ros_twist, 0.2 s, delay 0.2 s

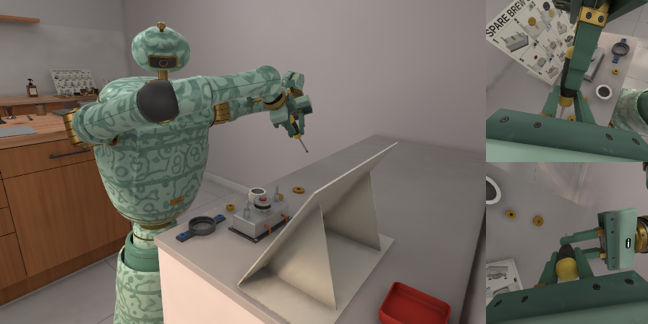R 454 240 256, -1 73 -68, -48 59 65, 29. L 453 270 232, 48 -54 -69, -88 -33 -35, 27. Base. Camera 960 -549 447, -63 70 -32, 74 67 2

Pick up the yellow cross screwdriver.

right_twist: {linear: {x: 0.000, y: 0.000, z: 0.000}, angular: {x: 0.00, y: 0.00, z: 0.00}}
right_gripper: {position: 0.019}
left_twist: {linear: {x: 0.003, y: -0.001, z: -0.004}, angular: {x: 0.00, y: 0.00, z: 0.04}}
left_gripper: {position: 0.058}
cmd_vel: {linear: {x: 0.000, y: 0.000}, angular: {z: 0.00}}
